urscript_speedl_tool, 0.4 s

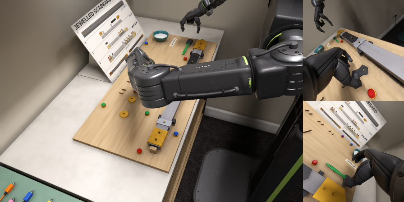R 177 618 1095, -1 100 -1, -93 0 36, 62, tips 13 1 104, 20 76 105, 5 77 105, -8 34 56, -18 33 50. L 27 690 777, 16 98 -11, -57 0 -82, 24, tips 13 -14 90, 13 -64 92, 5 -37 63, -9 -33 55, -18 -33 50. Base. Camera 744, -2 71 70, 100 3 0

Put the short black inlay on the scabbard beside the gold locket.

speedl(in_tool([0.000, 0.000, 0.000, 0.00, 0.00, 0.00]), a=5) # right
rq_move(57) # right
set_thumb([0.000, 0.000, 0.000]) # right
set_index([0.000, 0.000, 0.000]) # right
set_middle([0.000, 0.000, 0.000]) # right
set_ring([0.000, 0.000, 0.000]) # right
set_little([0.000, 0.000, 0.000]) # right
speedl(in_tool([-0.003, 0.000, 0.029, -0.02, 0.01, -0.03]), a=5) # left
rq_move(181) # left
set_thumb([0.000, 0.000, 0.000]) # left
set_index([0.000, 0.000, 0.000]) # left
set_middle([0.000, 0.000, 0.000]) # left
set_ring([0.000, 0.000, 0.000]) # left
set_little([0.000, 0.000, 0.000]) # left
set_base([0.000, 0.000, 0.000])
